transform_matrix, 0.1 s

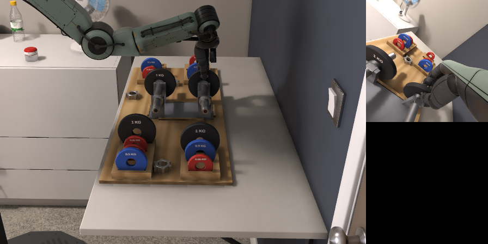R 698 -165 129, 8 -4 -100, 54 84 1, 8, tips 19 41 148, 31 68 150, 8 69 150, -14 52 68. Base. Camera -144 -1385 738, 46 75 -48, 85 -52 1
matrix: -0.839 0.539 0.077 0.698 0.537 0.842 -0.043 -0.165 -0.087 0.005 -0.996 0.129; gripper: 0.008; thumb: 0.019 0.041 0.148; index: 0.031 0.068 0.150; middle: 0.008 0.069 0.150; ring: -0.014 0.052 0.068
base: 0.000 0.000 0.000

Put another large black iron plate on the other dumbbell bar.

matrix: -0.839 0.539 0.074 0.697 0.537 0.842 -0.044 -0.165 -0.086 0.003 -0.996 0.130; gripper: 0.009; thumb: 0.019 0.040 0.148; index: 0.031 0.069 0.150; middle: 0.008 0.070 0.150
